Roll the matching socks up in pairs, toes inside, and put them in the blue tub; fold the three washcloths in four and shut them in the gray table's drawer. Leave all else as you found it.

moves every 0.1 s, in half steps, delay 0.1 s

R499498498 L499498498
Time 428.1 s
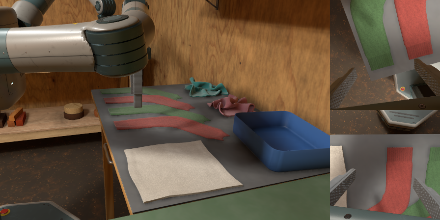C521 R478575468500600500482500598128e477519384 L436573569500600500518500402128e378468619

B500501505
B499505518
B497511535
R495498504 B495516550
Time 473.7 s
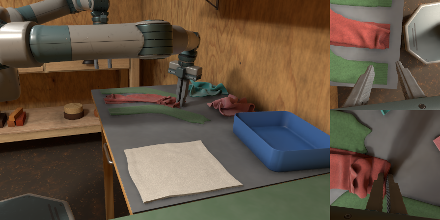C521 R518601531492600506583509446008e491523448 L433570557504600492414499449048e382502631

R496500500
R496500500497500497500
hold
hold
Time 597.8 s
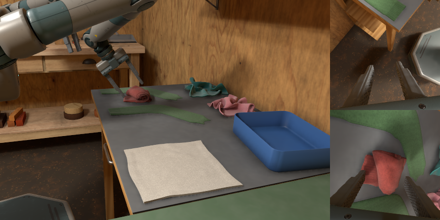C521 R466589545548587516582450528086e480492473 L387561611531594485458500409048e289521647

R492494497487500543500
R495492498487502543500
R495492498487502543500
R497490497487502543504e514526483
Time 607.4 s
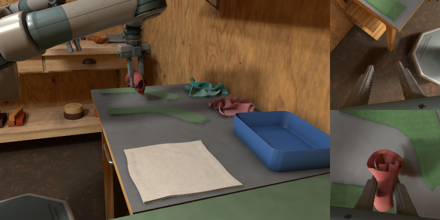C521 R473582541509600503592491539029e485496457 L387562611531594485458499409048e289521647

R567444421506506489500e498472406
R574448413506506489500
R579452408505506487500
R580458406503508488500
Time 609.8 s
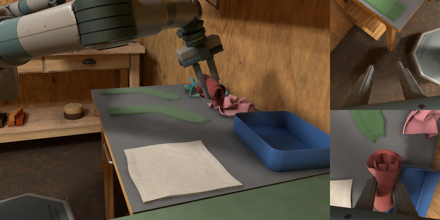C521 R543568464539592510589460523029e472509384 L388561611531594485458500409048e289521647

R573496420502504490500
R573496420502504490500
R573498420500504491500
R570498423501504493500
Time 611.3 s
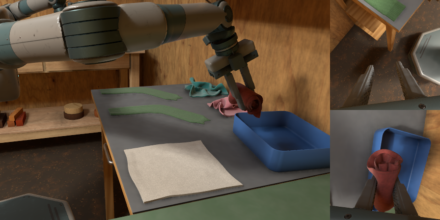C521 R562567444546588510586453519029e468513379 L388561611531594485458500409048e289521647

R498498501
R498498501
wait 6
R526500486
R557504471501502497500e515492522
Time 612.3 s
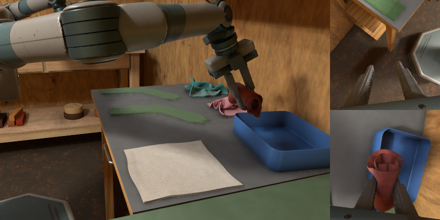C521 R562567444546588510586453519029e469513379 L388561611531594485458500409048e289521647

R580510463
R585514460500502496500
R581518465500502496500
R578520468501502493500
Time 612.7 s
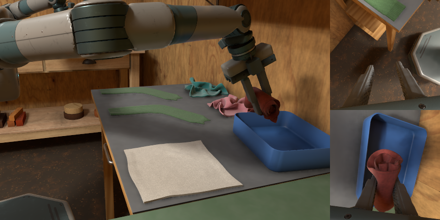C521 R576570438547588510586452518029e472513384 L388561611531594485458500409048e289521647

R574522474
R570526479501502493500
R564530486
R562536491
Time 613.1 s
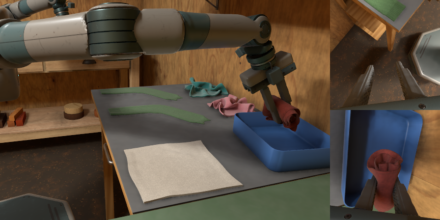C521 R588575434549586511585450517029e477515391 L388561611531594485458500409048e289521647

R560542496
R558550497499502498500
R553552500
R544552499
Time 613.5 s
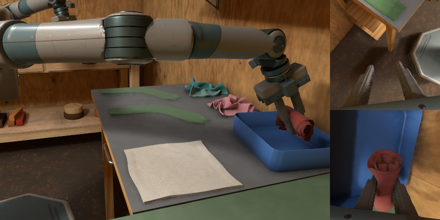C521 R598583434549586510585449517029e483519401 L388561611531594486458500409048e289521647

R531548501501502497500
R520544500
R512538501
R506536499499502498500
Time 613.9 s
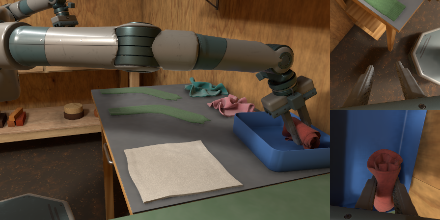C521 R602591434550586510584449516029e485525407 L388561611531594485458500409048e289521647

R503532501
R503528501
hold
R498508501
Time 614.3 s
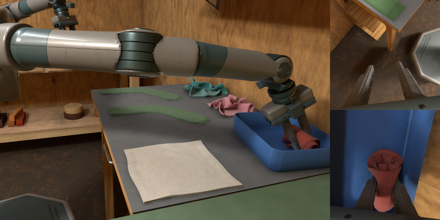C521 R603596434550586510584449516029e486527409 L388561611531594485458500409048e289521647

hold
hold
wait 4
R495494498500500500511
R490492498499500503521
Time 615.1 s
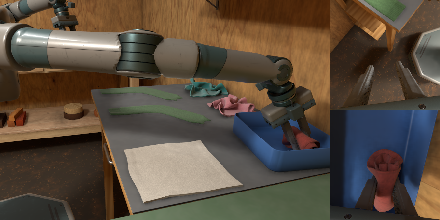C521 R603596434551586510584449516029e486527409 L388561611531594485458500409048e289521647

R488490497
R486492498499500503510
R485490496499500503500
R485492496499500503510
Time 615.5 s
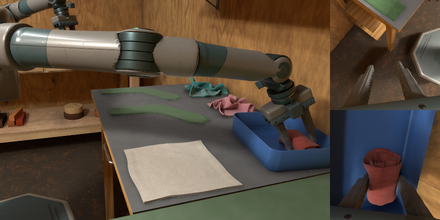C521 R602595434550586509585450516060e486526407 L388561611531594485458500409048e289521647

R486490498499500503500
R488492497499500503510
R488490497
R486492498500500504510
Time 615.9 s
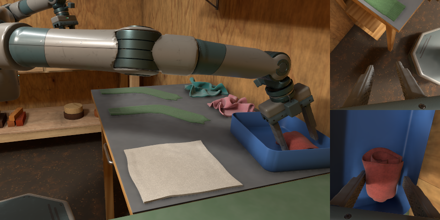C521 R600594433548587509586451516080e485525406 L388561611531594485458500409048e289521647

R486490498
R486490498
R490492498501500502500
hold
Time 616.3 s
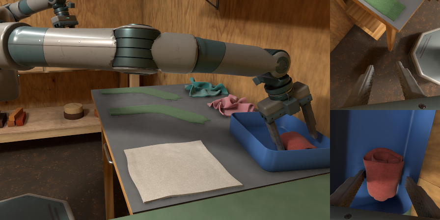C521 R598593433547588509587453516090e484524404 L388561611531594485458500409048e289521647

hold
hold
R498496501
hold
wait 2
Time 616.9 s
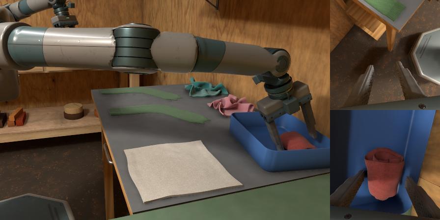C521 R598593433546588509587453516090e484524405 L388561611531594485458500409048e289521647

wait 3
R500488500500500500504
R502474499
R497454499
R488436497
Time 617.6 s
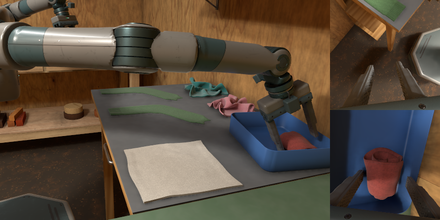C521 R598591433546588509587453516094e485523405 L388561611531594485458500409048e289521647

R473418495e486454475
R462406494500500500496
R454410491
R447426489500500500496
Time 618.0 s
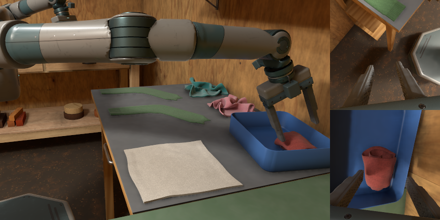C521 R594578432546588509587453516090e481515399 L388561611531594485458500409048e289521647

R443454496500504504500 L501500497503506503500
R440476504499510507496 L506504493504512505500
R432492520500514509500 L516508486505518506500
R425500537501518511495 L525512477505520506497
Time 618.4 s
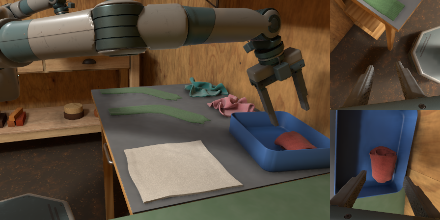C521 R585570432545589507588455514082e477512392 L388562610529595486455500411048e292520648

R415500555501518511500 L535516471506522508500
R408500569500518513496 L540518464506522508500
R403500585500518513500e501476513 L550522459506524508500
R401502595500518513495e506474523 L554526455505524506500
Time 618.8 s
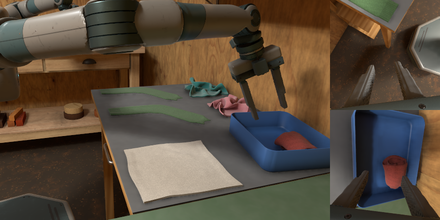C521 R572571441540592503591460504073e475510390 L394564605523596486444501417045e306517651

R400500604501518511500e511470533 L558528453507522506500
R401502610499518512496 L557528452507522506496
R405500613501518513500 L555528452508522507500
R410502615500518513496 L553528453506522508500e608484496
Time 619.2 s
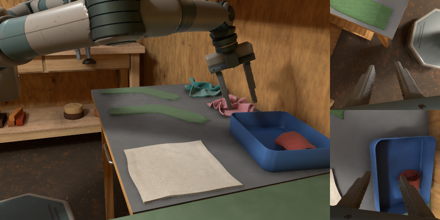C521 R556571458535594499594465495064e477505395 L404569598517598487434501425041e323514652

R419502610501516513500 L549528458505522506500e600486491
R429502608501516513500 L544526462505522506500
R435502603501516513500 L537524465504520505500
R441504600503516512494 L534524469506518504500
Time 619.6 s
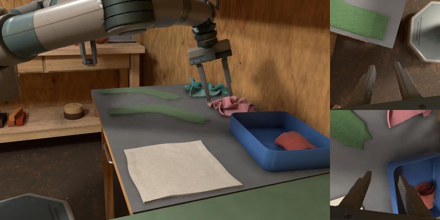C521 R544572476528596496595471485060e481501407 L412574591510599488425500434041e339512650

R444508599503516512500e522486585 L533522471505514502500
R447512600505516511500 L533524471505514502500
R447514600504516509500 L530524470505514502500
R448518601504516509494 L529524471505514502500
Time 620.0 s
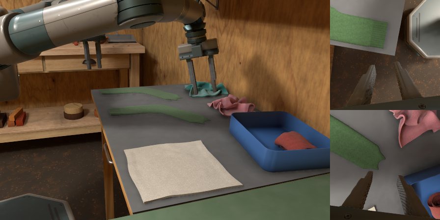C521 R535573492522598495595478476054e484499420 L418578586507599490419500441041e350512648

R449522603504516509500 L529524473505514502500
R450526602505516511500 L529524473505514502496
R451526604505516511500e511508596 L528524474505514502500
R454530605505516511495 L528524474505514502500
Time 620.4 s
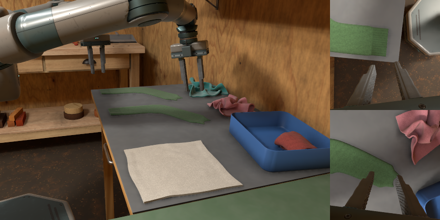C521 R527577509516599496593484467048e487500434 L423582582505600493415501448037e359513645

R455532607504516509500 L526524475505514502500
R455534607504516509500 L524526476505516502500
R457536608504514509500 L523526478505514502500
R460538609505514511494 L523526478505514502500
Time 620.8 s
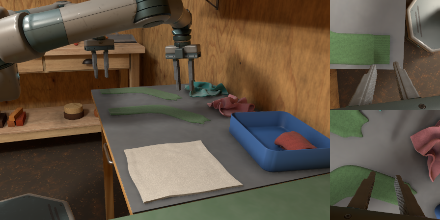C521 R520583527510599496590490458043e488503451 L427587578503600496411501455037e368515642

R462540613507516510500 L521526479505514502500
R464542612506516508497 L519526478505514502500e545508477
R464542613506516508500 L519526480505514502500e543510478
R469540609504514509500 L516526482503514503500e540508477
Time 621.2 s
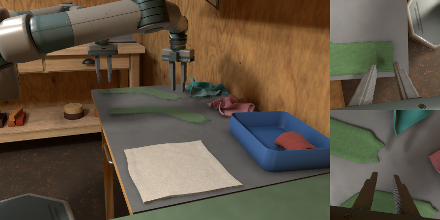C521 R514590545504600498587496450034e486509468 L431591575501600498407500462037e375516639

R477528579 L511518486503510503500e530508484
R487516543503506503500
hold
L498498496
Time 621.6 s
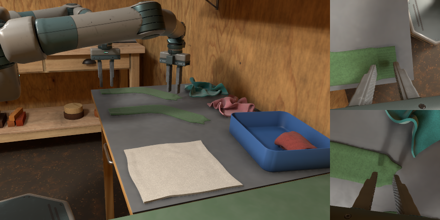C521 R511595558500600499584500445034e484513477 L433595573499600500406500467037e379517637

hold
R499498498500500500500
hold
hold
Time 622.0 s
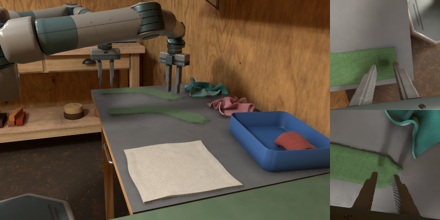C521 R511595558500600500584500445034e484513477 L433595573500600500406500467037e379517637

hold
hold
R498498496 L497498499
hold
hold
R498498496
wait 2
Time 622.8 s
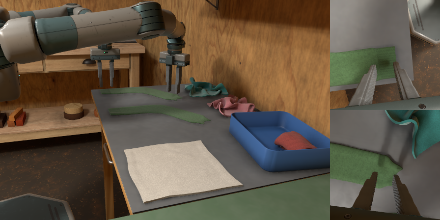C521 R511595557500600500584500445034e485513477 L433595573500600500406500467037e378517637

R499510498 L499510498
R499522498 L500522500
R499530498 L499530498
R497528499 L499528498
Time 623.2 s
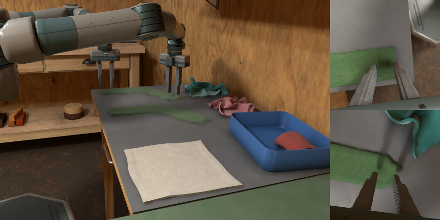C521 R511597557500600500584500445034e485515477 L433597573500600500406500467037e379519637

R497520499 L497522499
R497512499 L497516499
R499508498
L499504498500500500497
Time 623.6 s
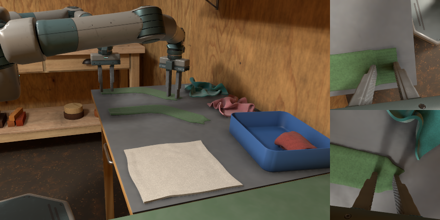C521 R511600557500600500584500445034e485516477 L433601573500600500406500467037e379521637

R499502498
L497502499500500500490
R497500499500500500493 L498500501500500500494
L500500500
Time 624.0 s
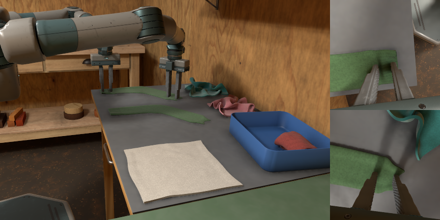C521 R511601557500600500584500445027e485516477 L433601573500600500406500467028e379521637

hold
hold
R497500499500500500496 L500500500500500500496
hold
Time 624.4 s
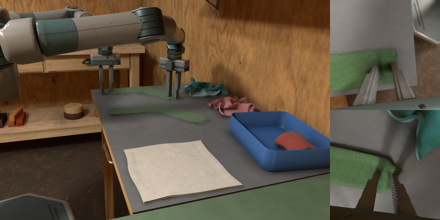C521 R510601558500600500584500445023e485516477 L433601573500600500406500467025e379521637

R496500500500500500495 L503500501500500500494
R494500501 L503500501
R494500501499500498495 L504500500500500500495
R493500503 L507500501
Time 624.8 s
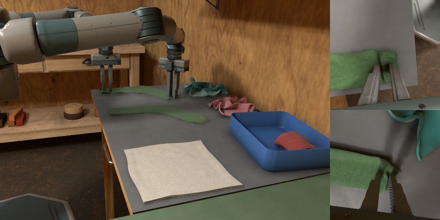C521 R510601558500600500584500445013e485516478 L433601573499600500406499467015e379521637

R493500503500500500496 L507500501502500499495
R491500504 L508500503
R491500504500500500497 L508500503502500499497
R489500505 L510500502
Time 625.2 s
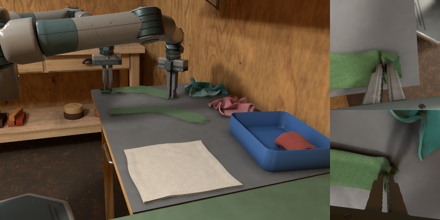C521 R509601558500600500583500445004e485516478 L435601574500600500406500467003e380521637

R489500505 L510500502499500498495
R487500506 L511500504
R489500505 L510500502
L505500502500500500500
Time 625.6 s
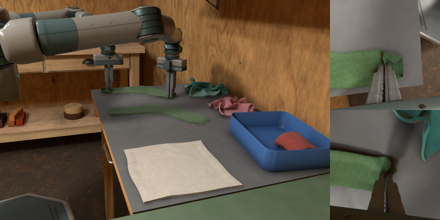C521 R508601559500600500583499445004e484516479 L436601574500600500405500467002e380521636

hold
hold
hold
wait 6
R495476498502500499500e497482499 L501476497
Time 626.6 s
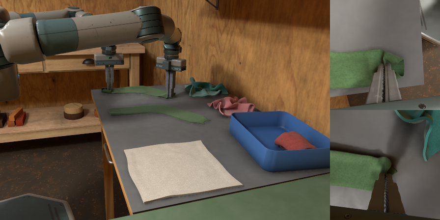C521 R507601560500600500583499445004e484516479 L436601574500600500405500467002e380521636

R495452494503500497500 L501454493
R496434486502500495500 L503436488
R497430479502500495500 L501432479
R502438475502500495500 L502438475
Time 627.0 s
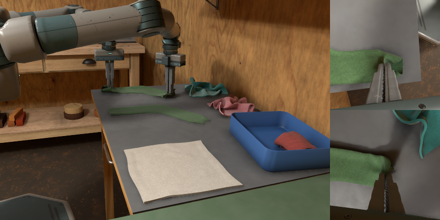C521 R507593558503600501583498445004e484509476 L437593573500600500406500467002e381517636

R504446471502500495500 L504446470e519464480
R510454465502500495500 L509456463
R514460454502500495500 L513460452
R522464437502500495500 L522466437
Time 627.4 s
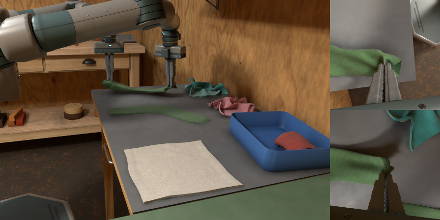C521 R508585553506600502583496445004e485504469 L438585567500600500406500467002e384511632

R528468423502500495500 L528468423
R536472411502500495500 L536472411
R539476403502500495500 L539476403
R540480400502500495500 L540480400e573484424
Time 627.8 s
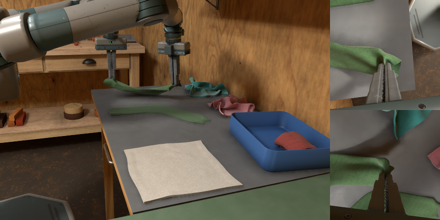C521 R514580540509600503583494445004e487501455 L444580554499600500406500467002e395508623

R539484403 L539486403e568486424
R537492408 L537492408e561490428
R532498412 L534500412
R533504414 L533506414
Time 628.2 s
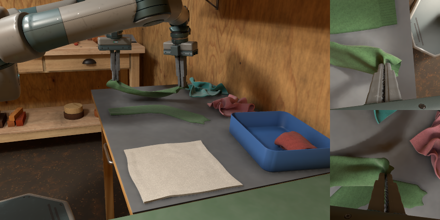C521 R520579524511599504583493445004e487501441 L450579539499600500406499467002e405505610

R531510415e499510436 L534510416
R530514418498500501500 L531514419
R528518423 L528518423
R523520436 L521522435
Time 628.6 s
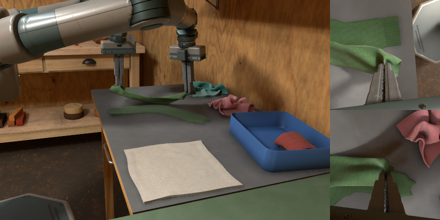C521 R526581511510599504583494445004e487502429 L456581525499600500406499467002e414507598

R518522448497500503500 L516524449
R511526462 L511528462
R506530471496500506500 L506532471
R503536479496500506500 L504536476
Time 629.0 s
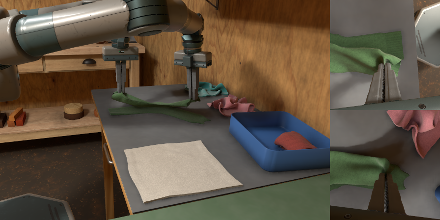C521 R529585503508600503583495445004e487505425 L458586517499600500406500467002e418510592

R502538481497500508500 L502538481e512522483
R501538482497500508500 L501538484
R501534482 L501534484
R499530483498500505500 L500530485
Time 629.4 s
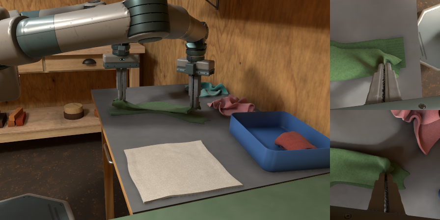C521 R529592500504600501584498445004e488509424 L459592514499600500405500467002e420513589

R500528485 L500528485
R498524486499500503500 L498526486
R498524486499500503500 L498526486
R498522486499500503500 L496522486
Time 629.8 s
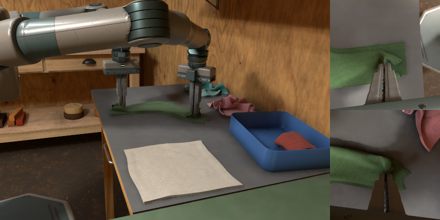C521 R529597497502600501584499445004e488512423 L459597512500600500406500467002e422517587

R497518488499500503500 L497520488
R497512493 L497512493
hold
L497500499
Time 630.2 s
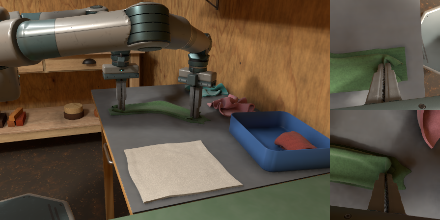C521 R529600496500600500584500445004e488513423 L459600510500600500406500467002e422518585

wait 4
R496498502 L496498502
hold
hold
R496500502 L498502501
R498502501500500500504 L498504501500500500510
R498502501 L496504502500500500506
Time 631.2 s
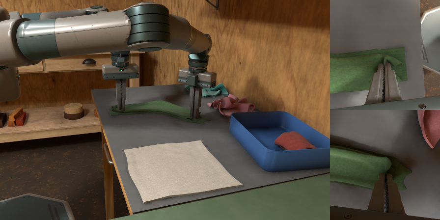C521 R529600496500600500584500445004e488514423 L459600510500600500406500467004e422519585

R498500501500500500506
R500500500 L496502500
R500500500500500500505 L496502500500500500510
R501500497 L493502499
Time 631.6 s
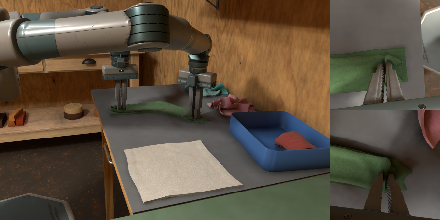C521 R529600496500600500584500445016e488514423 L459600510500600500406500467007e422519586

R501498497500500500505 L491500500500500500508
R503500497 L490500498
R505500496500500500505 L490500498500500500505
R506498495 L488502497
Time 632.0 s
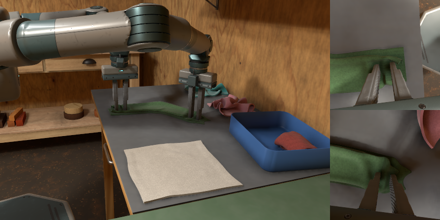C521 R530600496500600500584500445026e488514423 L458600510500600500406500467027e422519586

R506498495500500500506 L488502497500500500506
R506498495 L486502498
R506500495499500498505e502498508 L486500498500500500505
R508498494 L483500497
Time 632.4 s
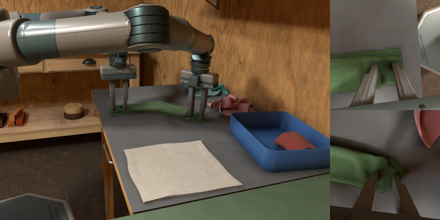C521 R531600495500600500584501445037e488514423 L457600510500600500406500467037e422518586

R508498494 L483502497
L488502497
hold
hold
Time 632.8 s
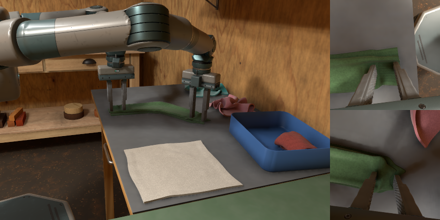C521 R533600494500600500584500445038e488514423 L455600509500600500406500467037e422518586

R499498498500500500497
R499498498500500500509
hold
hold
